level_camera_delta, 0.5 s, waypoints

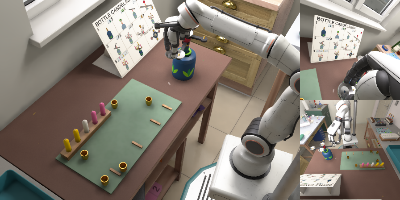R 96 878 1051, -3 100 -3, -16 2 99, 29, tips 21 41 177, 33 88 178, 10 94 179, -14 60 80, -31 60 72. Camera 1934, 1 75 66, 100 -1 0

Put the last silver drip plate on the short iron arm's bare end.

R634457609501466500485t501513497i500497499m499491497r500500500l501500500
